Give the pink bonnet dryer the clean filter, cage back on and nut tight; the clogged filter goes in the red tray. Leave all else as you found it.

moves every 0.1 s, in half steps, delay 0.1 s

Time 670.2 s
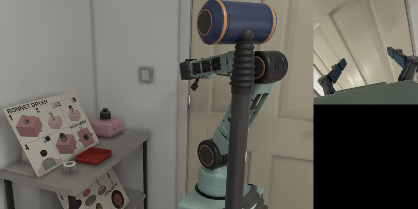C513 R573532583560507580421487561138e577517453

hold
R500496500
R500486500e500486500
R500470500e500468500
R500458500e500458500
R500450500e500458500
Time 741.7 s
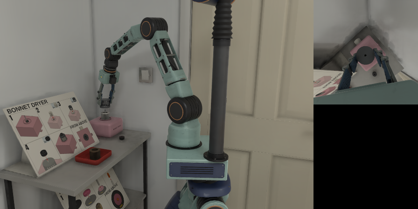C513 R427582639477594526575500566057e497486557

hold
R500502500
hold
hold
R500516500
R500532500498500498500e497506514
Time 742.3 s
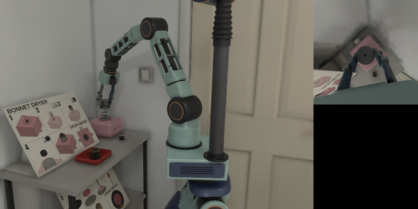C513 R427583639477594526575500566057e497486557

R500540500
R502538502500500500500
R500538500
R500540500
R500534498
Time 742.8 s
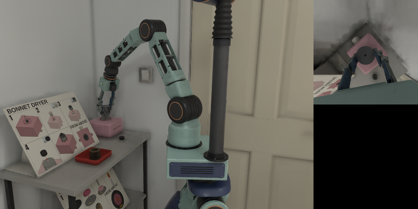C513 R427592639477594526575500566057e495488561

R500524500
R500518500
R500518500
R500512500
hold
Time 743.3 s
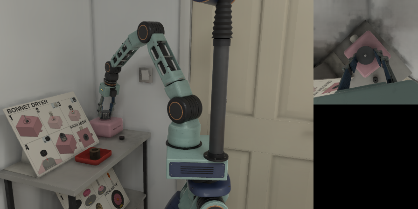C513 R427599639478594525575500566057e493490563

hold
R500500500
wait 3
R500500500500500500523
hold
hold
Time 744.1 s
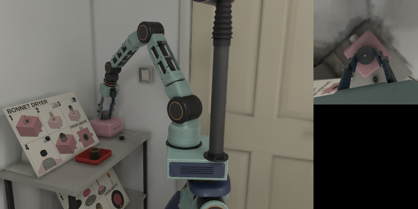C513 R427599639478594525575500566061e493490563

hold
hold
hold
R502492498500496498500
R508470491497488495500
R516448483496480491472
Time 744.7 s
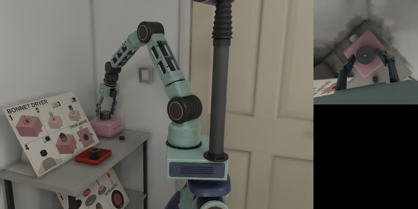C513 R427599638478594525574499567081e493490563

R524440474494472489500
R532450466493468486500
R544486456493466484500
R552520448493466484500
R557540443491466484500
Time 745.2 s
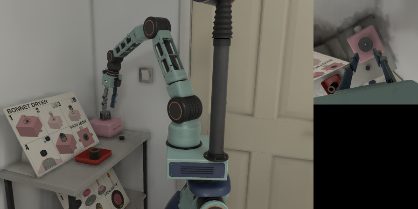C513 R435588631483597515554496584053e500485559

R560548441491466486500
R557554445493468486500
R551560452493468484500
R536566465493468484500
R523564478493470486500
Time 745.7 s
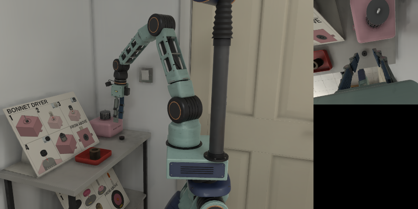C513 R450601616493600505525497597053e504484557

R513552488494478491500
R505534495497486493500
R500518498
hold
hold
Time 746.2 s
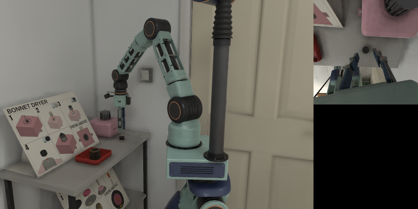C513 R453613612500600500507500600053e500487562

hold
R500500500
hold
R500506500
R500522500
R498534500
R498540500
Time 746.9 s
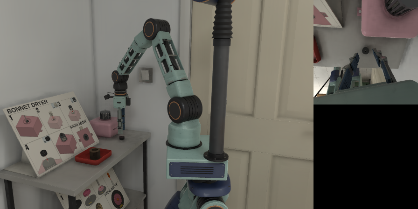C513 R453615612500600501507499600053e499488563

R500536500
R500528500
R500518500
hold
hold
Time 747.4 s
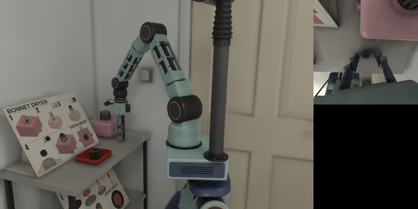C513 R453623612500600500507500600053e496491567

R500500500500500500467
R500500500
hold
hold
hold
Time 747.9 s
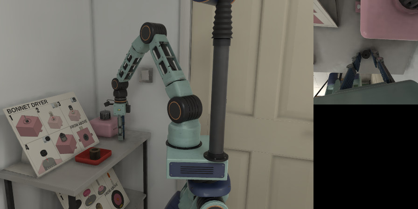C513 R453623612500600500507500600031e496491567

hold
hold
hold
R500474500500490500500
R500448500500478500500
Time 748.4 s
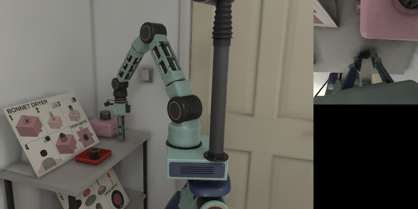C513 R453623612500600500507500600029e496491567

R500426500500470500500
R500416500498466500500
R500412502498464500500
R497414505500464500500
R490424510500464500500
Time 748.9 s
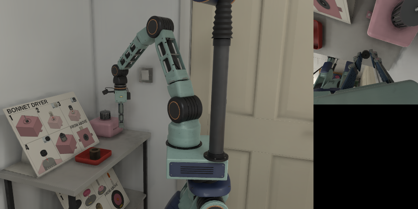C513 R453604612500600500480500598029e504485560

R482434517498464498500
R472446527498464498500
R464456535500464500500
R453468545500464500500
R447476554500464500500
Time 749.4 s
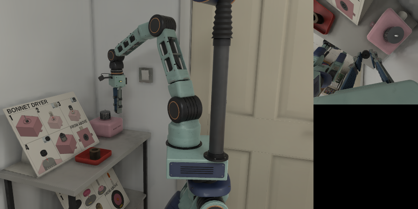C513 R447586618500600500448500585029e505485560

R440484559500464500500
R438488560502464500500
R438496560502462500500
R446504554502466502500
R466514536502480502500
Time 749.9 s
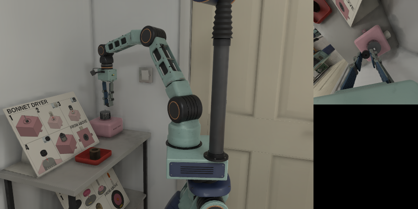C513 R431582634501600499422501562029e494497575

R484522517
R495518505
hold
R500500500
R500500500
